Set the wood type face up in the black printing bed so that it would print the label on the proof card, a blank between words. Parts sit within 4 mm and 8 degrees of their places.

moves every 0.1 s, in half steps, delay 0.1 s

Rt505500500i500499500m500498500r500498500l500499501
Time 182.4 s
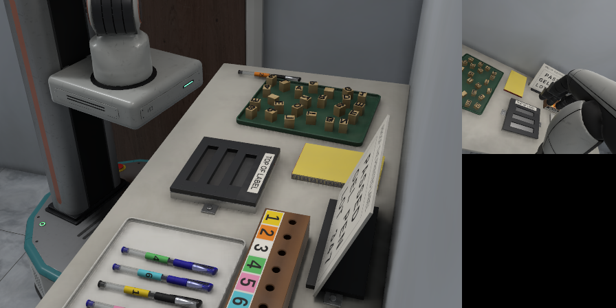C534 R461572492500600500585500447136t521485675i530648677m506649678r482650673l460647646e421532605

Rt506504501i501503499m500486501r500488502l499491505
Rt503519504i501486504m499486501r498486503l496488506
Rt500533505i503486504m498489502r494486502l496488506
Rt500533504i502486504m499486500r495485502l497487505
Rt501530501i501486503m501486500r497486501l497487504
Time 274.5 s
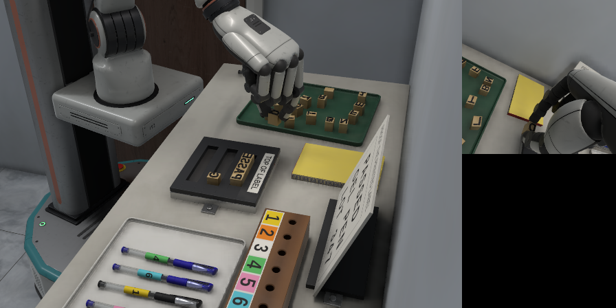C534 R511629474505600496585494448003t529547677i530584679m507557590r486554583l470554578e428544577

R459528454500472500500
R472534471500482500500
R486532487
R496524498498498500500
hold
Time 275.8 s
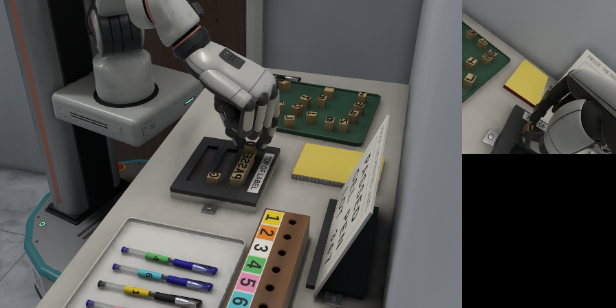C534 R502638463505600497594494467003t529547677i530584679m507557590r486554583l470554578e431546565

hold
R498498500
hold
R496498496500498502500
R495500493
R495502494498498500500
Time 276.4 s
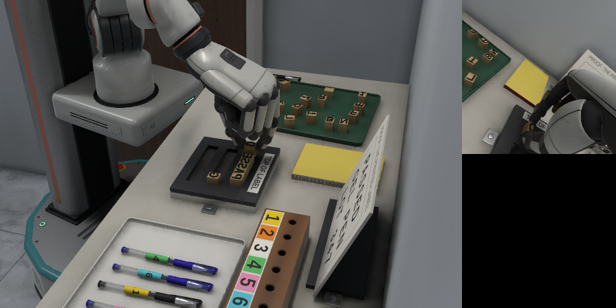C534 R502638463504600497594495468003t529547677i530584679m507557590r486554583l470554578e431546564

R498504500
R500502502
R502502502
R500504502500500498500
R496506502499500494500
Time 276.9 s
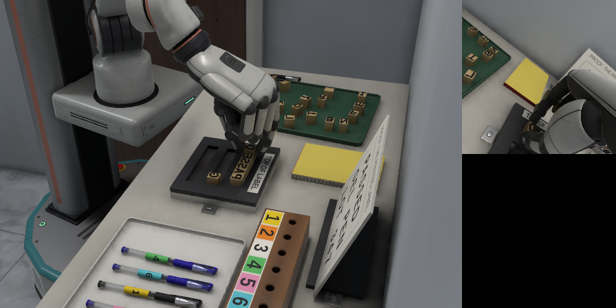C534 R502640462505600496595494468003t529547677i530584679m507557590r486554583l470554578e432547563

R494504501497500494500
hold
hold
Rt502496500i500502500
Rt504492500i500504500
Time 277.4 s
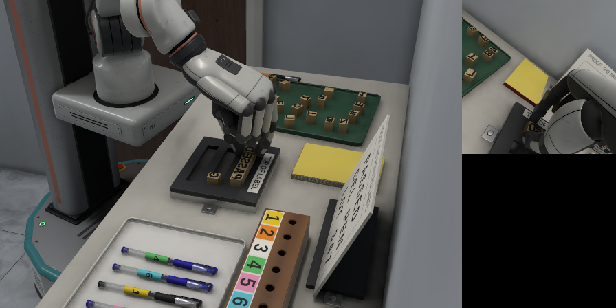C534 R501641462507600495594491468003t529547677i530584679m507557590r486554583l470554578e431547564

Rt505490499i500505500
Rt502496500i500503500
R500498502t498502500i499500500
Rt496505500
Rt496505500
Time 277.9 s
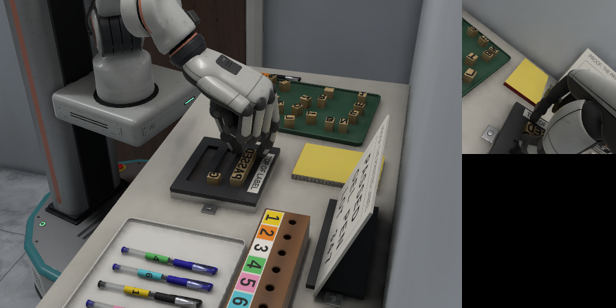C534 R501641462507600495594492468011t532540677i530588679m507557590r486554583l470554578e431547564

Ri500500499
hold
hold
R500496500
R500490502
R500476502
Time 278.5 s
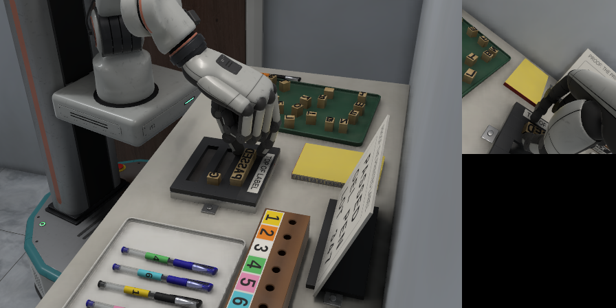C534 R501640462507600495594492468007t529544677i530588678m507557590r486554583l470554578e431547564

R503464506500504500500
R516464530502516500500
R532470555500528500500
R542478568500532502500
R544486571500532502500
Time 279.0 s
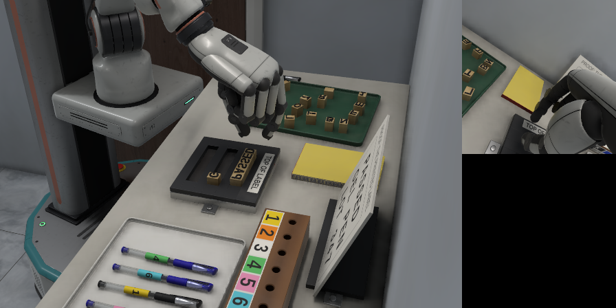C534 R505633468507600495590492458007t529544677i530588678m507557590r486554583l470554578e429544573

R542494568500530500500
R542496566500528500500
R539498562500526500500
R539498560500524500500
R537498558502522500500
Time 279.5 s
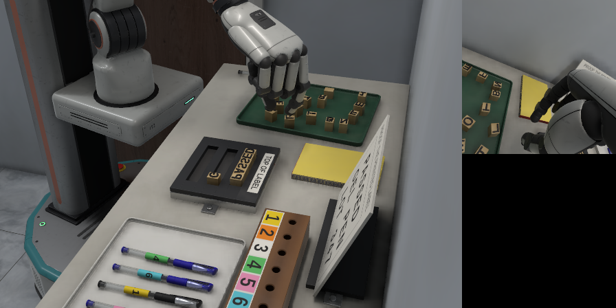C534 R516631486504600494575492434007t529544677i530588678m507557590r486554583l470554578e423543587

R537498556502522500500
R537500556502524500500
R537500556500528500500
R534500554500530502500
R534500554502540502500
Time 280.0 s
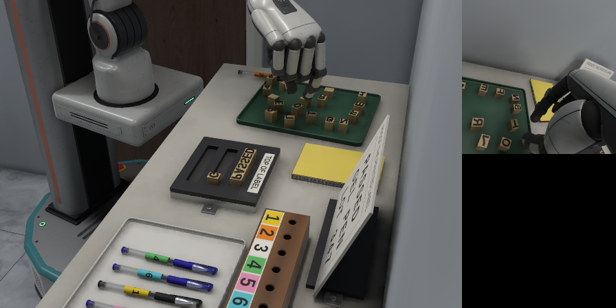C534 R527631502503600493558493419007t529544677i530588678m507557590r486554583l470554578e420543589

R536500552504552500500
R538500554502560500500
R541504560502568502500
R544510563502570502500
R539516560504560502500
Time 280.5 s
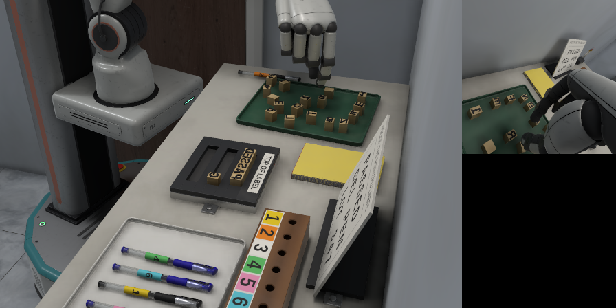C534 R537631518500600494511494401007t529544677i530588678m507557590r486554583l470554578e432543585

R532522551504550502500
R520526532504536502500
R512526519504524502500
hold
R498502500
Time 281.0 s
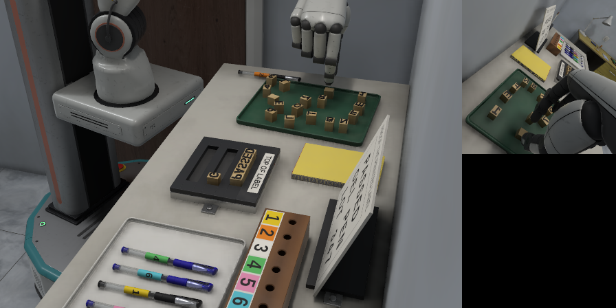C534 R545637530498600495469495405007t529544677i530588678m507557590r486554583l470554578e452548583

R496498500502500500500
hold
Rt500502500i500498500
hold
hold
hold
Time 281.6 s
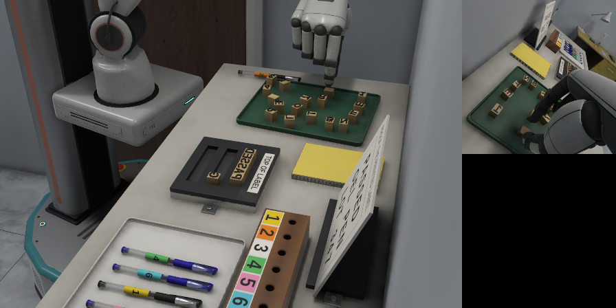C534 R545637530497600496469496405005t529546677i530586678m507557590r486554583l470554578e453548583

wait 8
R496498496
hold
hold
hold
R498512500
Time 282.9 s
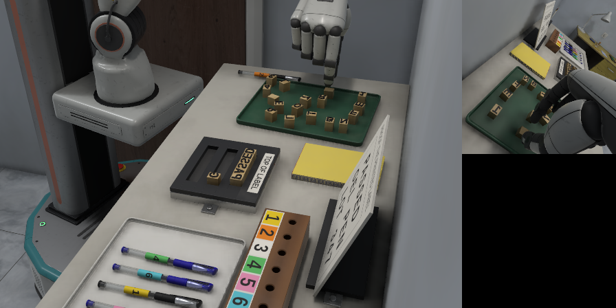C534 R544637530497600496469496405004t529546677i530586678m507557590r486554583l470554578e453548582

R496526500
R496528500
R496522500
R498514500
R498508498
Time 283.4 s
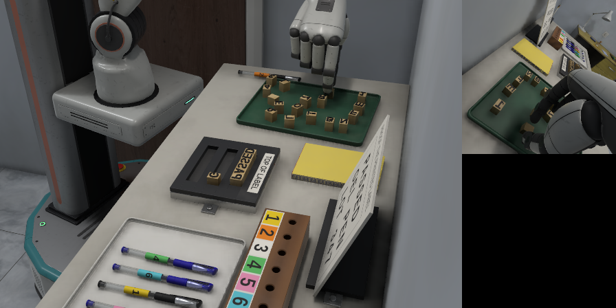C534 R544643530497600496469496405004t529546677i530586678m507557590r486554583l470554578e454549582

R498504498
R498502500
R498500500
hold
hold
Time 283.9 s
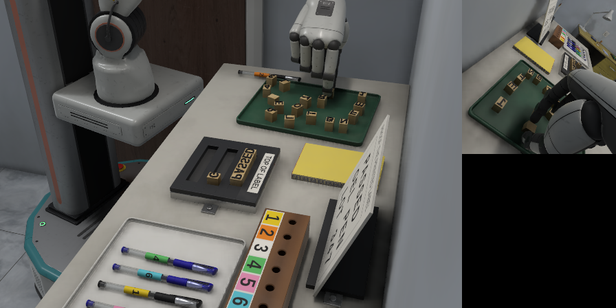C534 R544645530497600496469496405004t529546677i530586678m507557590r486554583l470554578e455549582

Rt500503500i500497500
hold
Ri500497500
Rt499502500
Rt499503500i500497500
Rt499504500i501496500
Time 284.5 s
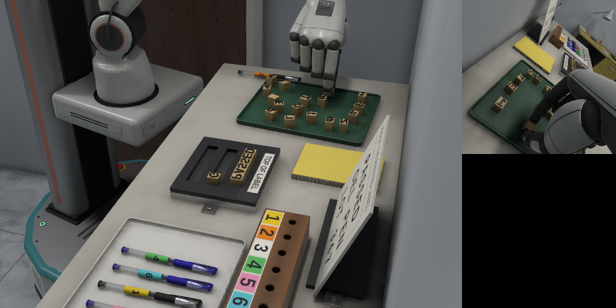C534 R544645530497600496469496405001t529548677i530584678m507557590r486554583l470554578e455549582

hold
Rt499505499i500495499
Rt502504498
Rt502505497i499496498
hold
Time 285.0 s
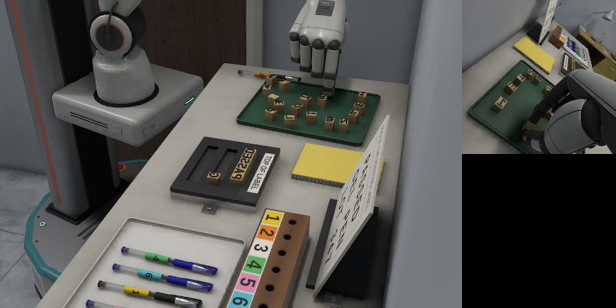C534 R544645530497600496468496405000t529549677i530582679m507557590r486554583l470554578e454549582

hold
R498480500
R496460496
R486442483
R470438467
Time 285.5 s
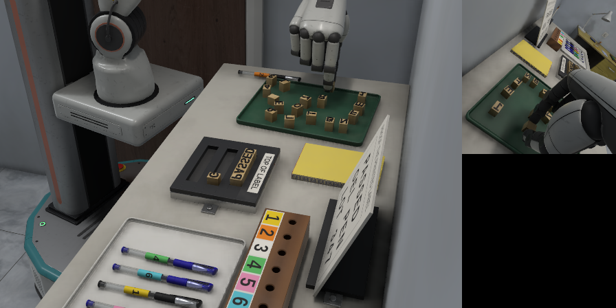C534 R544639529497600496469496405000t529549676i530583678m507557590r486554583l470554578e453548582

R449452441
R432470419
R423484408
R421492404498500500500
R421496406
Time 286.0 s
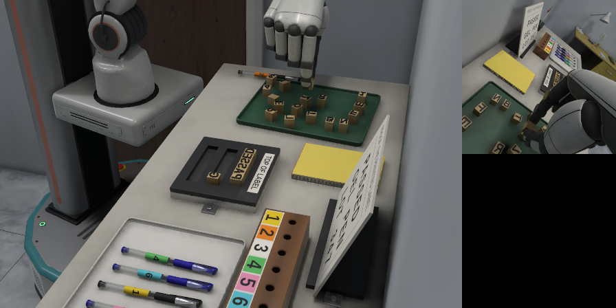C534 R528630510498600497469497405000t529549676i530583678m507557590r486554583l470554578e441545581

R421498406
R421500406496502500500
R419500405
R421500406496500502500
R421502406494500503500
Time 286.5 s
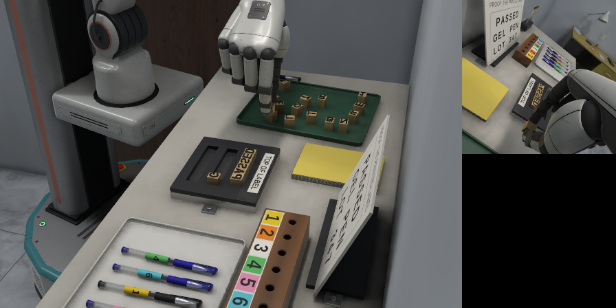C534 R507630484498600497469496405000t529549676i530583678m507557590r486554583l470554578e433544580

R427506412
R435512421
R449522439
R463532458
R481534478
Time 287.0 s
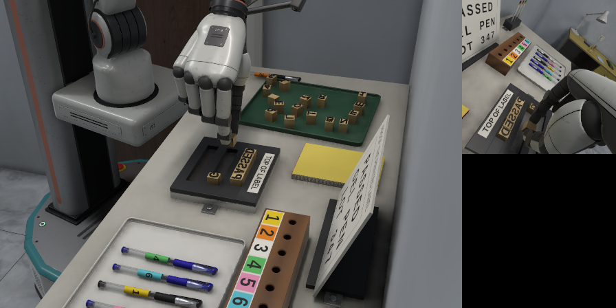C534 R490634463497600496469495405000t529549676i530583678m507557590r486554583l470554578e433544576

R495528494
R500516500
hold
R500500502
hold
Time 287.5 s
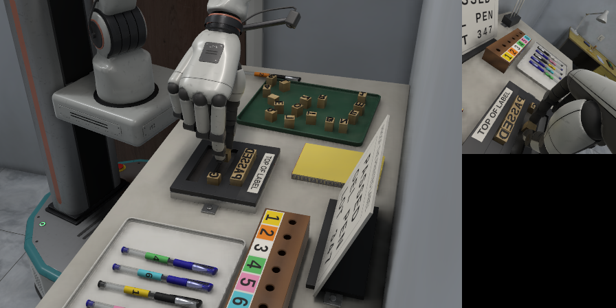C534 R488639461497600494469494405000t529549676i530583678m507557590r486554583l470554578e434545574

hold
hold
R500500502
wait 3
R500504502496496502500
R502508504492492503500
R500508504
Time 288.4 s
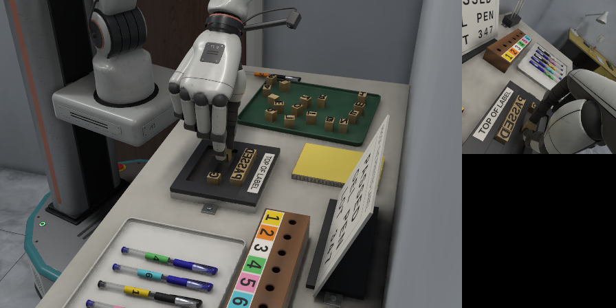C534 R489639461496600493470492405000t529549676i530583678m507557590r486554583l470554578e434544574

R498504502
R498502500
R498502500
R498504500
R500504500
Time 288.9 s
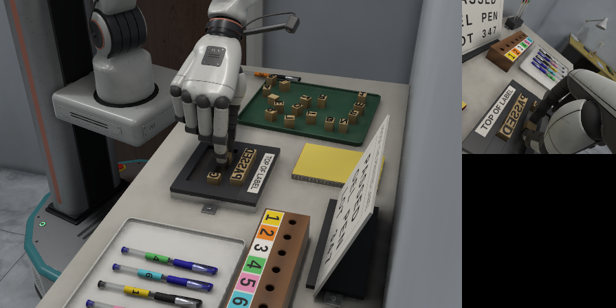C534 R489641461496599491472490405000t529549676i530583678m507557590r486554583l470554578e433544575

hold
hold
hold
Rt503493500i500506500
Rt505490500
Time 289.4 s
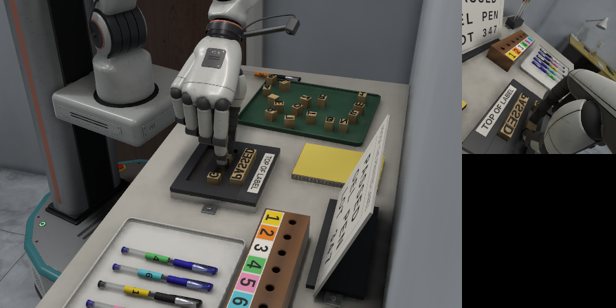C534 R489642461496599491472490405000t529549676i530583678m507557590r486554583l470554578e433544575

Rt506488499i500506500
Rt500497500i500502500
Rt496503501i500499500
Rt494507501
Rt496504501
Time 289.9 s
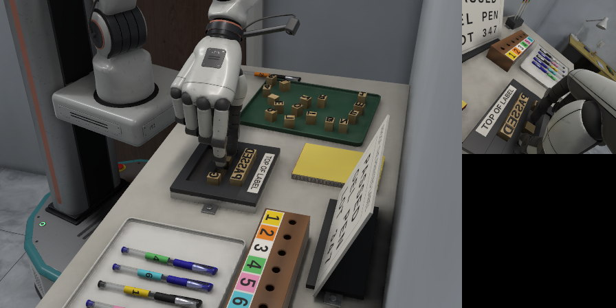C534 R489641461496599491472490405011t532540676i530589678m507557590r486554583l470554578e433544575

hold
hold
hold
R498490502
R498480502
R500468502
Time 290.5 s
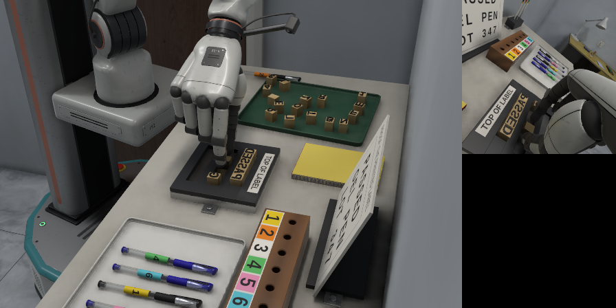C534 R489640462496599491472490405007t528544677i530588678m507557590r486554583l470554578e433544575

R504462504500498502500
R526464519500486502500
R555472538500474500500
R577482556500460498500
R592490564502448498500
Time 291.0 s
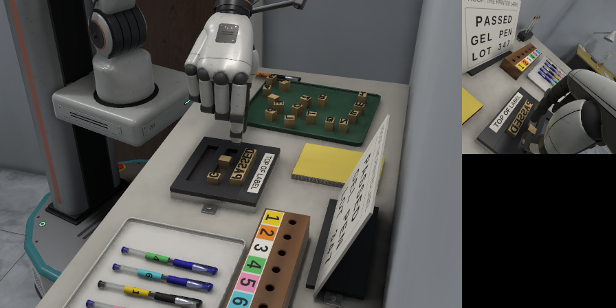C534 R497632467496599490486490402007t528544677i530588678m507557590r486554583l470554578e431544579

R596496567502440500500
R598498567502436498500
R596500567504434498500
R596498567504432498500
R598498567504436496500
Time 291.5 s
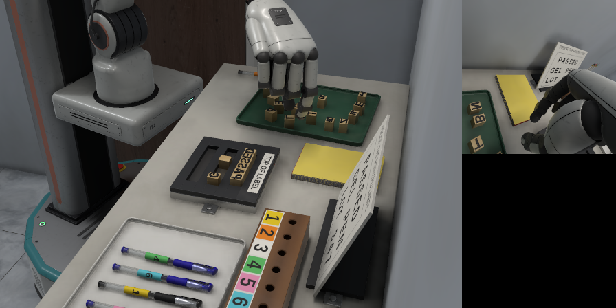C534 R524631486501600491542491410007t528544677i530588678m507557590r486554583l470554578e428543583

R598500567504442496500
R594502564504448496500
R589504560504454496500
R576510552504464498500
R559516542504472498500
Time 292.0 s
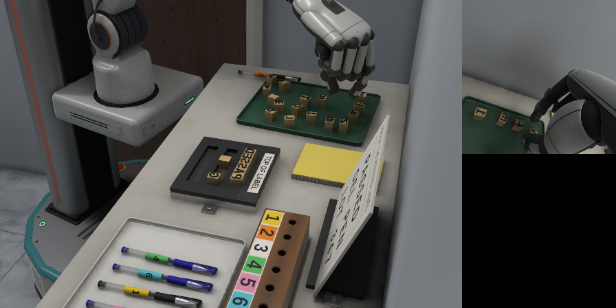C534 R550632503504600493580493441007t528544677i530588678m507557590r486554583l470554578e434544580

R540520530504482496500
R524522517502488496500
R511514507
R502506502
R498500500502500498500
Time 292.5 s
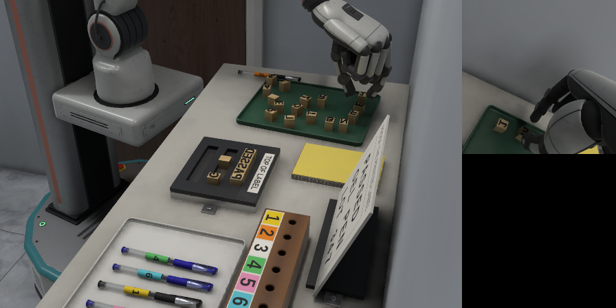C534 R558637509506600495587493452007t528544677i530588678m507557590r486554583l470554578e439545577

hold
hold
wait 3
R496496498
hold
R498498500
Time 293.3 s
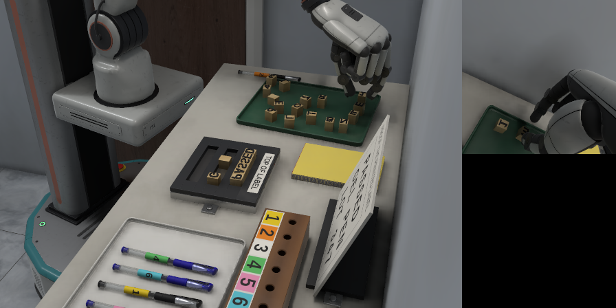C534 R558637509506600496587492451007t528544677i530588678m507557590r486554583l470554578e439545577

hold
hold
R500512500
R500524500
R500528500
R498520500
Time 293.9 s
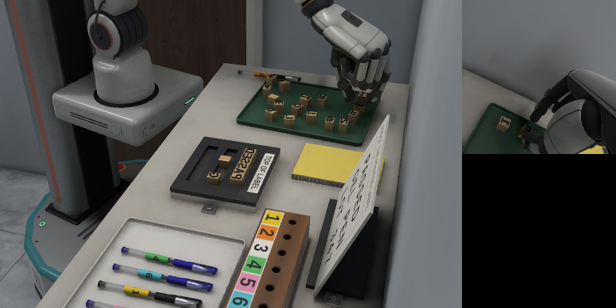C534 R558640509506600496587492452007t528544677i530588678m507557590r486554583l470554578e440545576

R498514500
R498508500
R498504500
R498502500
hold
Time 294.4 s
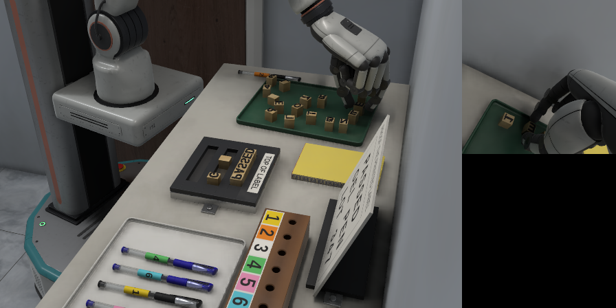C534 R558644508506600496587492451007t528544677i530588678m507557590r486554583l470554578e441546576

hold
hold
Rt500503500i500497500
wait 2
Rt500502500i500498500
Rt500503499i500496499
Rt500504499i499495499
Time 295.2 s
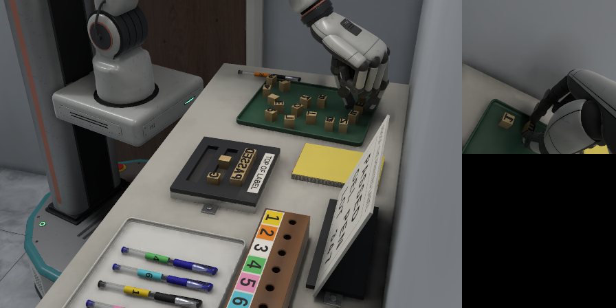C534 R558644508506600496587492451004t529546677i530586678m507557590r486554583l470554578e441546576

Rt500505499i499495498
Ri499495498
Rt502506499i500495498
hold
hold
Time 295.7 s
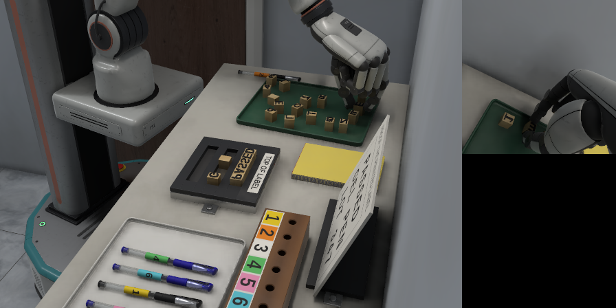C534 R558644508506600496587492451003t528547677i529584678m507557590r486554583l470554578e441546576

R498484500
R496466498
R487446491
R474438481500498500500
R447446460500496500500
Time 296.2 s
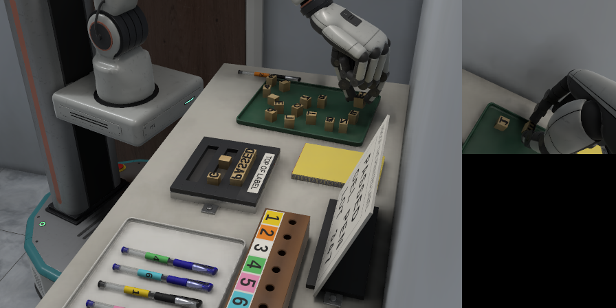C534 R557638508507600496587492451002t530547677i530584678m507557590r486554583l470554578e439545577

R425466440500494500500
R413482429502492502500
R413492427502492502500
R411496426500492502500
R409498428500492502500
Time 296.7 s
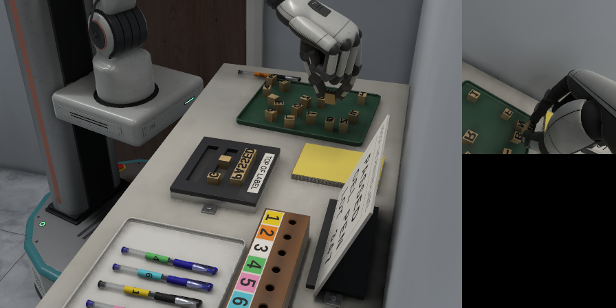C534 R538629492507600496590492457002t530547677i530584678m507557590r486554583l470554578e433544577

R409500428500492502500
R411500428500492502500
R411500426500492502500
R409500426500492504500
R411502428500492504500
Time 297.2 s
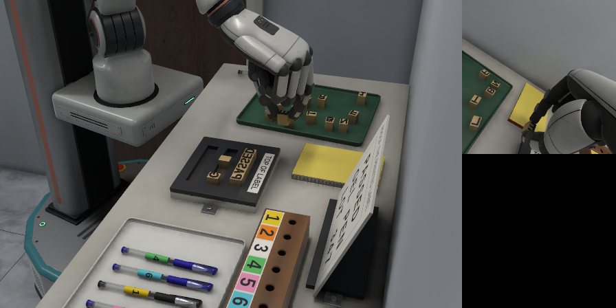C534 R514629472507600497593492464002t530547677i530584678m507557590r486554583l470554578e431545571

R413504429500494502500
R420510435500494502500
R431514444
R449526458500498502500
R467532474500498502500
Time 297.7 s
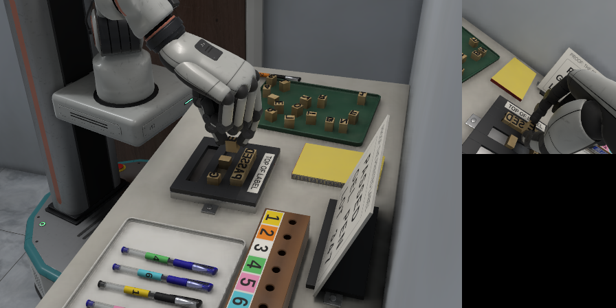C534 R492631453506600498595493470002t530547677i530584678m507557590r486554583l470554578e430548558

R483532490
R496526498
R500514502
R500504502
R500498502498500500500
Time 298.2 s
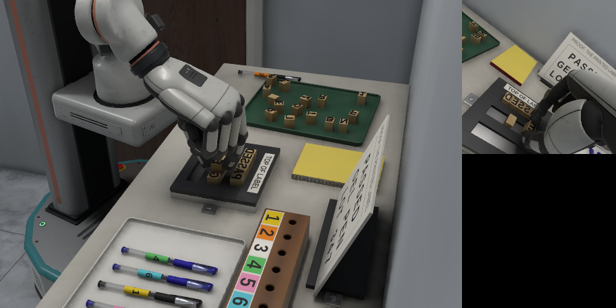C534 R487638449506600498595494471002t530547677i530584678m507557590r486554583l470554578e430550553

hold
hold
R498500498500496500500
R495502494498492502500
hold
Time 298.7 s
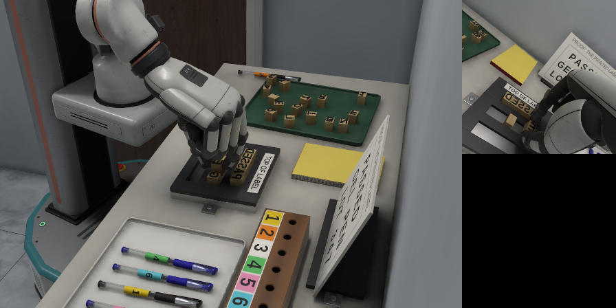C534 R487638449506600498596494472002t530547677i530584678m507557590r486554583l470554578e430550553

R498502500500498500500
R500502500
R500502500
R496504500497498494500
R494504501497498488500
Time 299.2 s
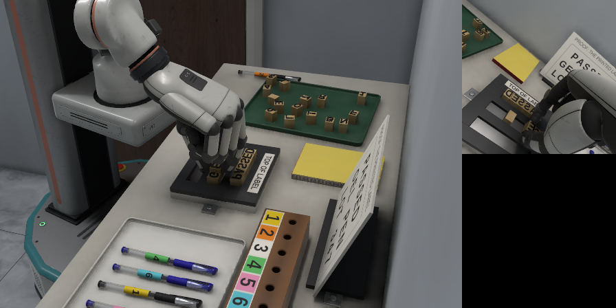C534 R487640448505600498597495474002t530547677i530584678m507557590r486554583l470554578e430551551

R494502501497500490500
hold
hold
hold
hold
R500498502
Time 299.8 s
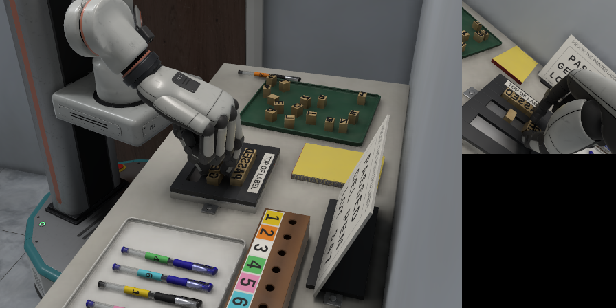C534 R486640448511599496596488475002t530547677i530584678m507557590r486554583l470554578e429551552

hold
hold
Rt502488499i500503500
Rt504488499i500505500
Rt505487499i500506500
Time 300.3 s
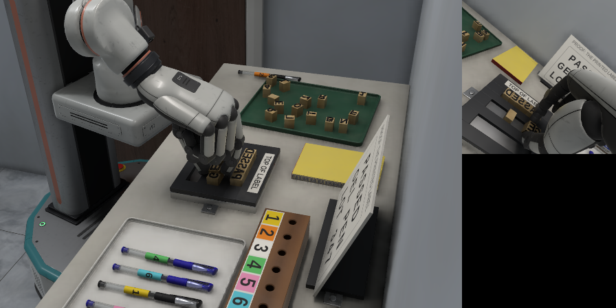C534 R486640448511599496596489475008t531542677i530585678m507557590r486554583l470554578e429551552

Rt499498500i500501500
Rt497504500i500498500
Rt496506501i500494500
Rt498505500i500497500
Rt498503500i500499500
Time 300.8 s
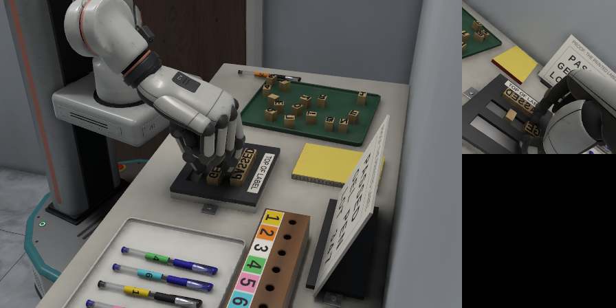C534 R486640448511599496596489475011t530539677i530585678m507557590r486554583l470554578e429551552

Ri500501500
Ri500502500
hold
hold
R500496502i500499500
R500490502
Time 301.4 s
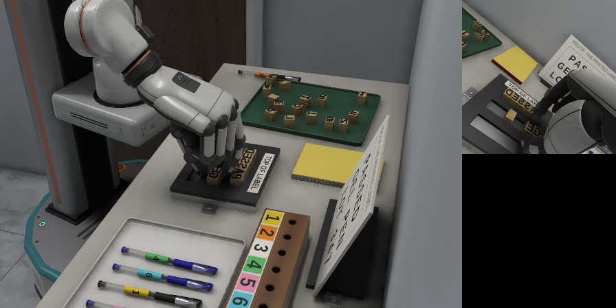C534 R486640448511599496596489475010t529541677i530587678m507557590r486554583l470554578e429551552

R500478502
R503468506
R515466522
R529468543500496500500
R546476563500494502500
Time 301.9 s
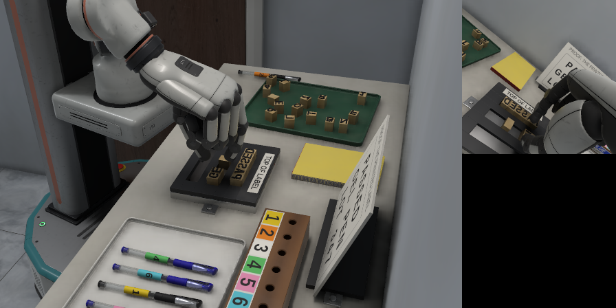C534 R488634451511599495596488476009t529541677i530586678m507557590r486554583l470554578e429549554

R557486578502492502500
R564492587502490502500
R564496587500490502500
R564498587502490500500
R562500585502490500500
